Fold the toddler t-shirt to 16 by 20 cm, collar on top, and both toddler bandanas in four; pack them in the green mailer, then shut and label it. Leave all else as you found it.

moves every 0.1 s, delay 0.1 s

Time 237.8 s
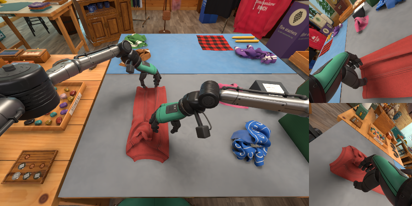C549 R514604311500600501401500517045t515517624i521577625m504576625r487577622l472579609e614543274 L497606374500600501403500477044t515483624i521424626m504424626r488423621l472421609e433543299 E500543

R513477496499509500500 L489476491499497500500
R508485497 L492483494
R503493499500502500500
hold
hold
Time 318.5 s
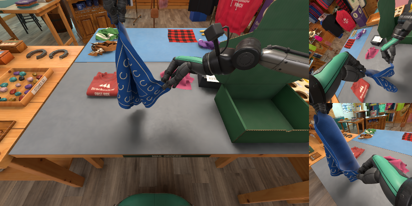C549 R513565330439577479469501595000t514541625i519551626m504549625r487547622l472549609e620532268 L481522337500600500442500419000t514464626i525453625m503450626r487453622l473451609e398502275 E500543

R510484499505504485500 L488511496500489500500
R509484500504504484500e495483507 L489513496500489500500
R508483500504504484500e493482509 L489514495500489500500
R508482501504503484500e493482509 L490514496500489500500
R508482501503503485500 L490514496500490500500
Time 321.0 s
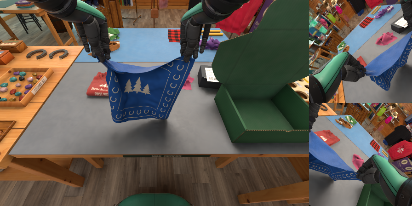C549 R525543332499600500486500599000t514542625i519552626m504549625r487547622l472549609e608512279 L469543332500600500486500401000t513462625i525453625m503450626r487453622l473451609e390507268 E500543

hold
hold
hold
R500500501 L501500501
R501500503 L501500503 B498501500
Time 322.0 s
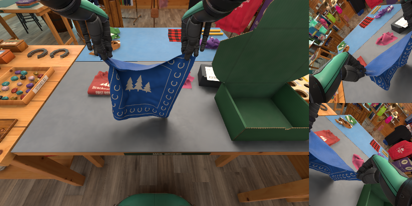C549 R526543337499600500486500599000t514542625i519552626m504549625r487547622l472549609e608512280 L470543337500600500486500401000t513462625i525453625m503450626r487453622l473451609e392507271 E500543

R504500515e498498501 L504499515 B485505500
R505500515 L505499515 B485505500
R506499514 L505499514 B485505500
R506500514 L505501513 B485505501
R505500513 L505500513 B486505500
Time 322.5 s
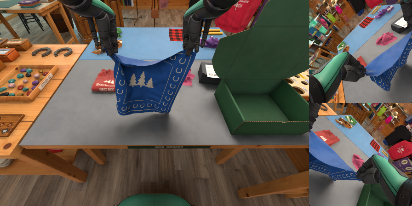C549 R529544344500600500486500599000t514542625i519552626m504549625r487547622l472549609e607513280 L473544344500600500486499401000t513462625i525453625m503450626r487453622l473451609e396506275 E500543

R503499511 L504499512 B488504500
R503500509 L503499510 B490503500
R502500507 L502500507 B493502501
R502500505 L502500504 B496501500
L501500503
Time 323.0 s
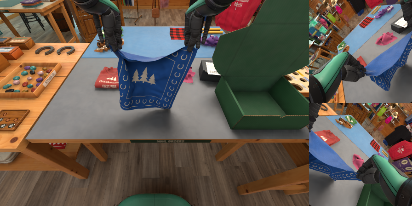C549 R530543349499600500486500599000t514542625i519552626m504549625r487547622l472549609e606514282 L474543349500600500486500401000t513462625i525453625m503450626r487453622l473451609e399506278 E500543

hold
hold
hold
hold
hold
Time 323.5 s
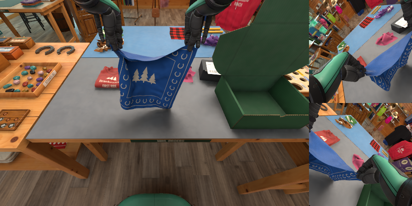C549 R530544349499600500486500599000t514542625i519552626m504549625r487547622l472549609e606514282 L474543349500600500486500401000t513462625i525453625m503450626r487453622l473451609e399506278 E500543

hold
R500500504 L500501504
R500500508 L499501508
R500501512500501500500 L499502511500499500500
R501501514 L499502513
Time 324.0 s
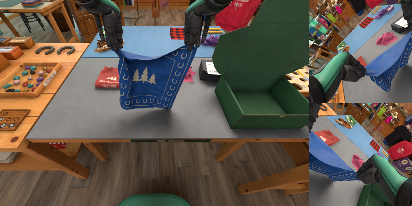C549 R530544351499600500486500599000t514542625i519552626m504549625r487547622l472549609e605514283 L474544351500600500486500401000t513462625i525453625m503450626r487453622l473451609e400506279 E500543

R501501515 L499503515
R501501516500501500500 L498503517500499500500
R501501518 L498504518
R501501519 L498504518
R501501519501501500500 L498504519501499500500
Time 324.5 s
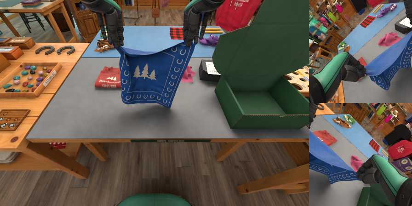C549 R531544359499600500487500599000t514542625i519552626m504549625r487547622l472549609e601514286 L473546359500600499488499401000t513462625i525453625m503450626r487453622l473451609e403508283 E500543

R501501519 L499504519
R501501519500502499500 L499503519500498500500
R501501519 L498503519e509499506
R500501519 L498503519
R501501518501501500500 L498504517501499499500
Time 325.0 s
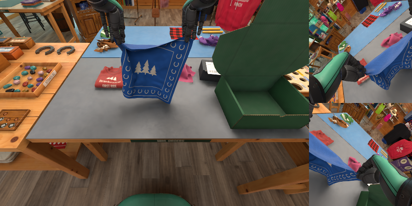C549 R531545370500600499489501599000t514542625i519552626m504549625r487547622l472549609e596515290 L472548370499600499490499401000t513462625i525453625m503450626r487453622l473451609e408508287 E500543

R501500516 L499503515
R501500514e492496504 L499503514501499500500
R500500512500501500500e493498503 L499501512
R500500509e494500503 L499502510
R500500506e496501502
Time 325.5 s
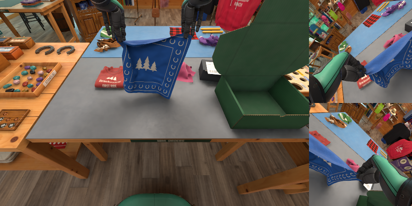C549 R532545376500600500491501600000t515542625i519552626m504549625r487547622l472549609e592514292 L472549376500600500491500400000t513462625i525453625m503450626r487453622l473451609e412510289 E500543

hold
L500499499
hold
hold
hold
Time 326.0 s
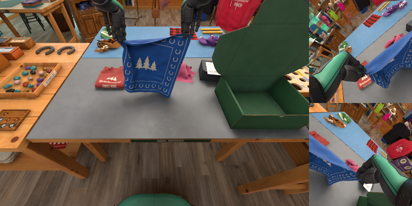C549 R532546378500600500491500600000t515542625i519552626m504549625r487547622l472549609e591515293 L472550377500600500491500400000t513462625i525453625m503450626r487453622l473451609e412510290 E500543

hold
R500499499
hold
hold
hold
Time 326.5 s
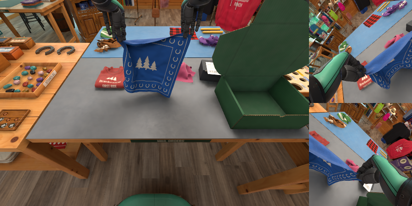C549 R532546378500600500491500600000t515542625i519552626m504549625r487547622l472549609e591514292 L472550377500600500491500400000t513462625i525453625m503450626r487453622l473451609e412510290 E500543

hold
hold
hold
hold
hold
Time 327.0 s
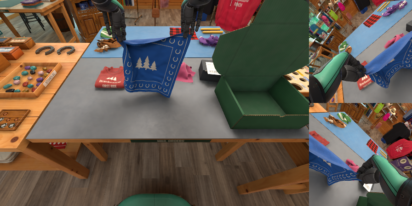C549 R532546378500600500491500600000t515542625i519552626m504549625r487547622l472549609e591514292 L472550377500600500491500400000t513462625i525453625m503450626r487453622l473451609e412510290 E500543

hold
hold
hold
hold
hold
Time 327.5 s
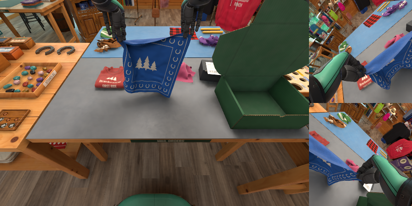C549 R532546378500600500491500600000t515542625i519552626m504549625r487547622l472549609e591514292 L472550377500600500491500400000t513462625i525453625m503450626r487453622l473451609e412510290 E500543

hold
hold
hold
hold
R498495498 L500501498500500498500
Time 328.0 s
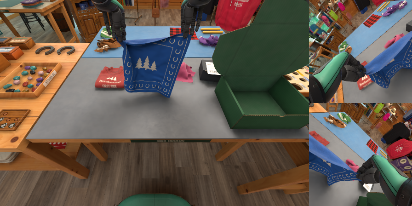C549 R532546377500600500491500600000t515542625i519552626m504549625r487547622l472549609e591514292 L472550377500600500491500400000t513462625i525453625m503450626r487453622l473451609e412510290 E500543

R497491495500500499500 L499501496499500496500
R495488493501500498500 L498502493499499494500
R494487492501500497500 L498502492500500493500
R493485492500500497500 L499504491500500493500
R493483491500500497500 L499504491499500492500
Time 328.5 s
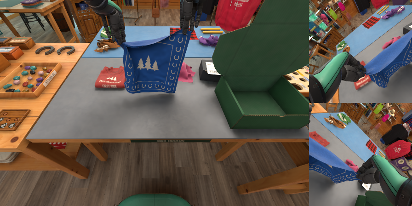C549 R529540375503600501491500600000t515542625i519552626m504549625r487547622l472549609e590512292 L472551374510600500491500400000t513462625i525453625m503450626r487453622l473451609e407512287 E500543

R492482491500500496500 L499504491499500491500
R491481490500500496500 L498505490499500491500
R490480489500500496500 L498505489499500490500
R490481489500500496500 L498505488499500490500
R489480489501500496500 L499505488499500490500
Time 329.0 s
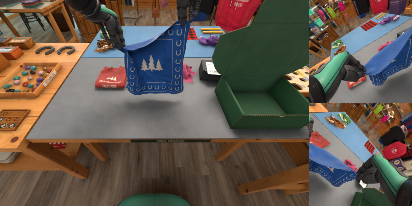C549 R525531370510600501491500600000t515542625i519552626m504549625r487547622l472549609e586506292 L472553369525597498492500400000t513462625i525453625m503450626r487453622l473451609e400516282 E500543

R489480489500500496500e489484498 L499506488499500490500
R488479488500500496500 L500507488499501489500e486508488
R488480488500500496500 L502506488499501489500e488507489
R487481489501500496500 L505506488498502490500e490506490
R487481490501500496500 L508505488498502490500e492507492
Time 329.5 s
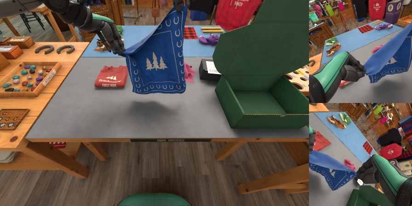C549 R519521364516599502491500600000t515542625i519552626m504549625r487547622l472549609e580499292 L473556363542591496490500400000t513462625i525453625m503450626r487453622l473451609e393520277 E500543

R487482489500500496500 L511507488499502490500
R488484489500500497500 L513507489499501490500
R488483491500500497500 L514506490499501491500
R488486491500500497500 L515505490499501492500
R489487492500500497500 L515505490499501492500
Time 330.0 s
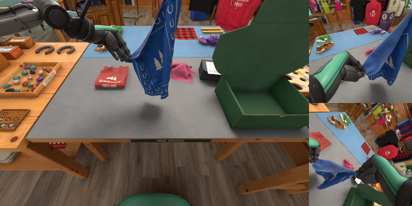C549 R513512359522597502491500600000t515542625i519552626m504549625r487547622l472549609e573494291 L480559357556583493488500401000t513462625i525453625m503450626r487453622l473451609e391524274 E500543

R490488492500500497500 L513504492499501493500
R491489493 L511505493499501494500
R492491494500500498500 L510504494500501495500
hold
hold
